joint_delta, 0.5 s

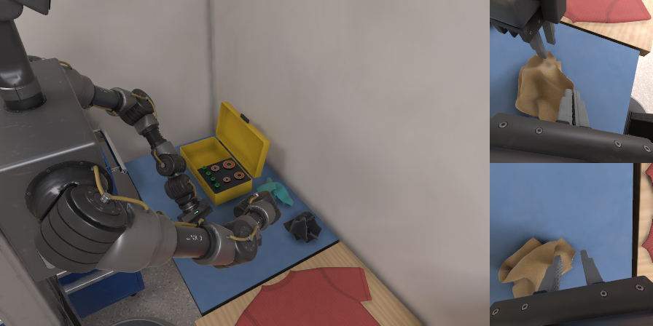R joints 44 -1 -59 43 -64 -48 108, 507 -49 37, 0 2 -100, 0 -100 -2, 33. L joints 50 28 -111 93 -10 -22 48, 409 43 65, 21 -58 -79, -97 -20 -11, 2. Torso joints 931. Base. Camera 88 -672 1072, 41 64 -65, 85 -52 3

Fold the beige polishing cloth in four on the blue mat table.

R514497475500481506535500 L500500500500500501499498
